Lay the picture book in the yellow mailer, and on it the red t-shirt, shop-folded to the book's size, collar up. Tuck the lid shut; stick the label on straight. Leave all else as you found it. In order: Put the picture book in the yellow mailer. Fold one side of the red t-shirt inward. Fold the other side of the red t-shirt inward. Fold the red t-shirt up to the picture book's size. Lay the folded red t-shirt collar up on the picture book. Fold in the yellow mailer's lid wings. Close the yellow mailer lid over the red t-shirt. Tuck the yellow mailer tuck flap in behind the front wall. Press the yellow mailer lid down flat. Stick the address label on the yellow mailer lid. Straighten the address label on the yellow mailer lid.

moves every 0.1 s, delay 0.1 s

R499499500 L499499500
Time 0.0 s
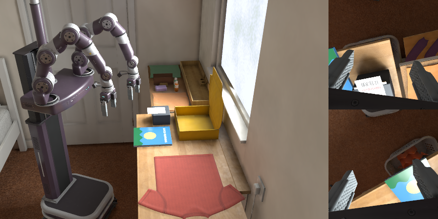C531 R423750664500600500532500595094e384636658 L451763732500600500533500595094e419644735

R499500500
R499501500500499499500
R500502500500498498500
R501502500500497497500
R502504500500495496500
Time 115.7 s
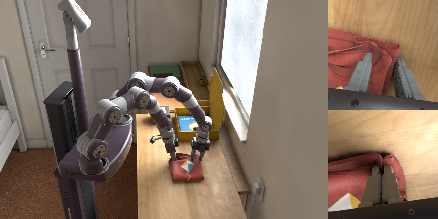C531 R516795615523597502492500600007e471685584 L545799618483599498598517511035e508692625

hold
L496502500500500500495
L495502500
L496503499501500500495
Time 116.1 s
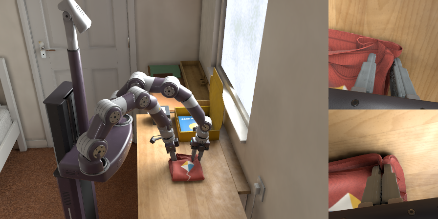C531 R516796615523597502492500600007e471685584 L544799618483599498598517511027e508691625

L496502499
L496502500500500500496
L496503500
L496503499500500500495
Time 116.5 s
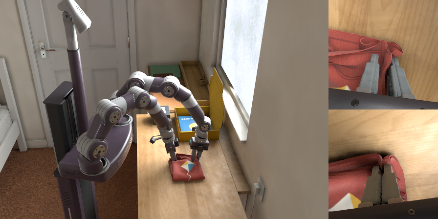C531 R516795615523597502492500600007e471685584 L543799618483598498598517511019e507691625

L496502499
L496502500501500500495
hold
L496503499500500500494
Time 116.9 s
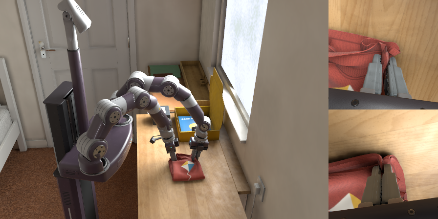C531 R516796615523597502492500600007e471685584 L542799618483598498598518511012e507690625

L495502499500500500494
hold
hold
hold
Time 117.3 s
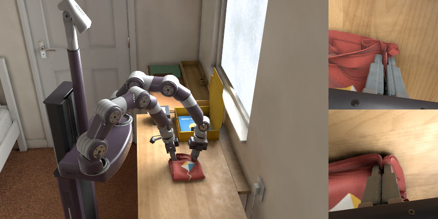C531 R516795615523597502492500600007e471685584 L541799618483598498598517511008e507690625

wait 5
R499498499 L497500499500500499500
R499495499 L498497498
R499492498 L499492496501501498500
R499489496 L499487496501501496500
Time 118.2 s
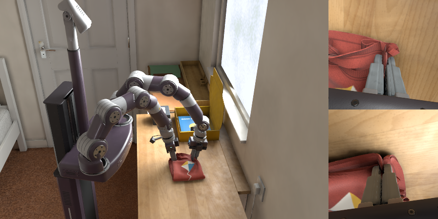C531 R516795615523597502492500600007e471684584 L541798618484599498598517511008e506689624

R499488496 L499484496500500496500
R499488497 L500484496500500497500
R499489497 L501484496500500497500
R500489497500501501500 L501485496500500497500
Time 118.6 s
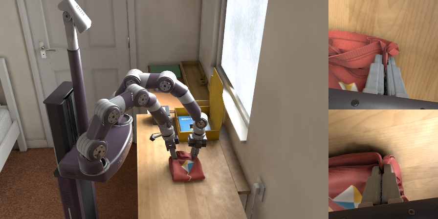C531 R516790613523597502492500600007e470680582 L541792616489599499599511511008e503683624

R499491497 L500488496501500497500
R499494498500500500500 L499492497
L499496499500500499500
hold
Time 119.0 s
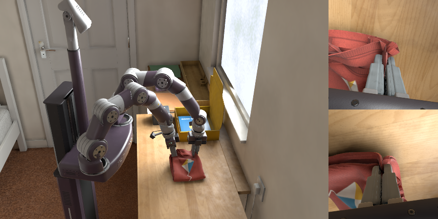C531 R516786613522598502493500600007e469678581 L542787615493600500599507511008e500679623

R499499499
hold
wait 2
L499498499
hold
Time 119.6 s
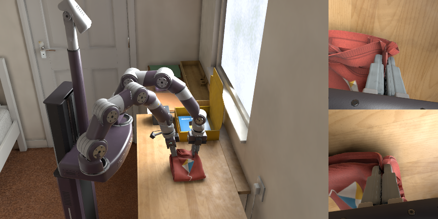C531 R516786612522597502493500600007e469678581 L542787615493600500599507511008e500679623

L499499499
hold
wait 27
R499497500 L499497499
R499492500e500494500 L499492499e500494500
